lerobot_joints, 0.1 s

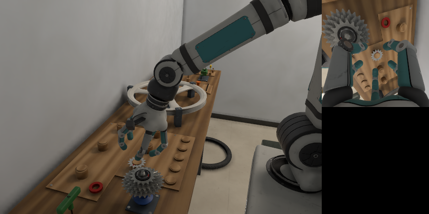R joints -13 -6 132 1 35 74, 485 99 142, 32 8 -94, 46 -88 8, 71, tips 0 -44 146, 41 -14 146, 26 35 146, -26 35 146, -41 -14 146. Torso joints 565. Camera 200 604 553, 35 -83 -44, -91 -40 2
{"j1.pos": -12.6, "j2.pos": -6.2, "j3.pos": 131.5, "j4.pos": 1.2, "j5.pos": 35.3, "j6.pos": 73.5, "grip.pos": 45, "thumb_x.pos": 0.0, "thumb_y.pos": -43.9, "thumb_z.pos": 146.2, "index_x.pos": 41.1, "index_y.pos": -13.7, "index_z.pos": 146.2, "middle_x.pos": 25.6, "middle_y.pos": 35.4, "middle_z.pos": 146.2, "ring_x.pos": -25.6, "ring_y.pos": 34.7, "ring_z.pos": 146.1, "little_x.pos": -41.3, "little_y.pos": -13.7, "little_z.pos": 146.2, "t1.pos": 564.8}

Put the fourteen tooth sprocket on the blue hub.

{"j1.pos": -9.3, "j2.pos": -1.3, "j3.pos": 129.8, "j4.pos": -0.2, "j5.pos": 33.1, "j6.pos": 87.4, "grip.pos": 46, "thumb_x.pos": 0.0, "thumb_y.pos": -43.2, "thumb_z.pos": 146.2, "index_x.pos": 41.1, "index_y.pos": -13.8, "index_z.pos": 146.1, "middle_x.pos": 25.6, "middle_y.pos": 35.7, "middle_z.pos": 146.1, "ring_x.pos": -25.9, "ring_y.pos": 35.4, "ring_z.pos": 146.1, "little_x.pos": -41.1, "little_y.pos": -13.5, "little_z.pos": 146.1, "t1.pos": 564.8}
